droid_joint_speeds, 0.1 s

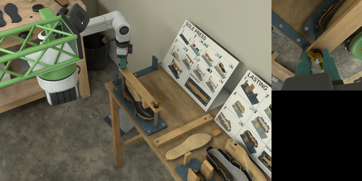R joints -83 82 84 96 -82 -96 23, 728 263 182, 0 0 -100, -57 -82 0, 25. Torso joints 423. Base. Camera 112 -933 1302, 36 62 -70, 87 -50 0

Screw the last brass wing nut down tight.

[0.00, 0.00, 0.00, 0.00, 0.00, 0.00, 0.00, 0.63, 0.000, 0.000, 0.000, 0.00]
